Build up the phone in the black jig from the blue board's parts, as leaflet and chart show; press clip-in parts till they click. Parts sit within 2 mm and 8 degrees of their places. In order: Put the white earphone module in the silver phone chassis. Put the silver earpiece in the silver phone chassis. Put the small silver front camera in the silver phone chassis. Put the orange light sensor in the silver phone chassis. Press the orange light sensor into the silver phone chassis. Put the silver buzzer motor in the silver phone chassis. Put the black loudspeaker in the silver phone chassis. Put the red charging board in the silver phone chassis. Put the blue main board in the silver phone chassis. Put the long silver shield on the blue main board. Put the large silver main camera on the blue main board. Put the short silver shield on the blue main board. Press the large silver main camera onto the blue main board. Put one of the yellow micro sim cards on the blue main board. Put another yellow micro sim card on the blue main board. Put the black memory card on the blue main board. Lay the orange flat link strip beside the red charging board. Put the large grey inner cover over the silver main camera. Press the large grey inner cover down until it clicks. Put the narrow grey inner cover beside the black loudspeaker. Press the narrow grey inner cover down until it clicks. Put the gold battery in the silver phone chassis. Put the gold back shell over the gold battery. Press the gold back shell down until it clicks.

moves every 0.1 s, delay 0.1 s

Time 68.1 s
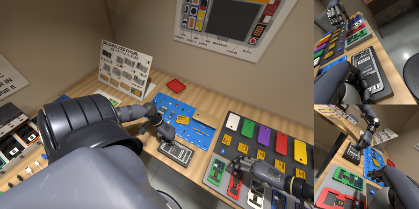C551 R591656282481597518430474566096t515488623i521606624m504606625r487607622l472604602e589617188 L512674324497599488409502541000t517464606i519446608m507457569r490459561l479460556e422608314 E551551

hold
hold
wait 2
Lt500499500i500501500
Lt500499500i500501500
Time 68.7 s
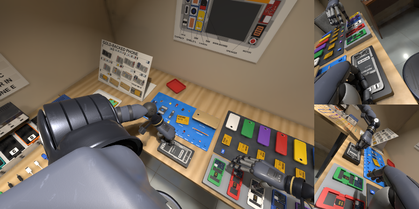C551 R591656282481597518430474566096t515488623i521606624m504606625r487607622l472604602e589617188 L512674324496599488409502542000t517464606i519446608m507457569r490459561l479460556e422608314 E551551

Lt500502500i500498500
Lt500503500i500497500
Lt500504500i499495500
Lt500502500i499495500m500500502r500500502l500500502
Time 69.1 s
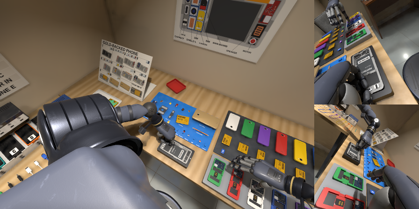C551 R591656282481597518430474566096t515488623i521606624m504606625r487607622l472604602e589617188 L512674324496599488409502542001t517466606i519444608m507457569r490459561l479460556e422608314 E551551

hold
Lm500500502
L500499500m500500502r500500502l500500501
L500498500m499500502l500500501
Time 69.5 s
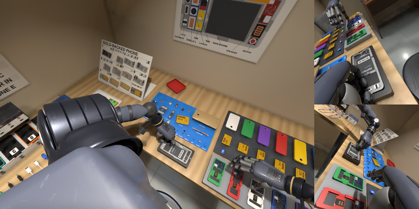C551 R591656282481597518430474566096t515488623i521606624m504606625r487607622l472604602e589617188 L512674324496599488409502542004t517467606i518440608m507457571r490459563l478460558e422608314 E551551

L500495500m499500502
L500492499r500501501
L500492500m500500501l501501501
L500496500r500501501
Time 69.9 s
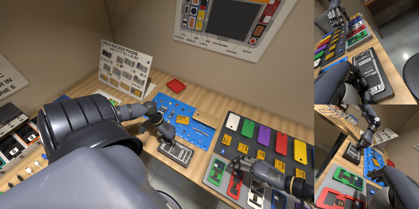C551 R591656282481597518430474566096t515488623i521606624m504606625r487607622l472604602e589617188 L512672324497599488409502542004t517467606i518439608m506457573r490459565l478460559e422607314 E551551

hold
hold
L502494501500499500500
L504488502500496500500
L507489503500490500500
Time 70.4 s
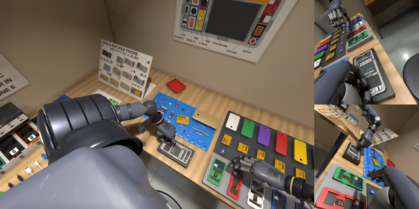C551 R591656282481597518430474566096t515488623i521606624m504606625r487607622l472604602e589617188 L512670324496599488409502542004t517467606i518439608m506457574r490460566l479461560e422607315 E551551

L509493504500484500500
L510496504500481500500
L511496505500481500500
L513497506500480500500
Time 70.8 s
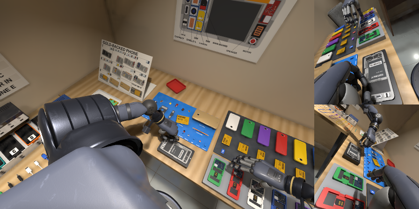C551 R591656282481597518430474566096t515488623i521606624m504606625r487607622l472604602e589617188 L516667326499599487403502522004t517467606i518439608m506457574r490460566l479461560e421607312 E551551

L515498507500480500500
L516499507500481500500e511518481
L517499508501481500500
L518500508501480500500
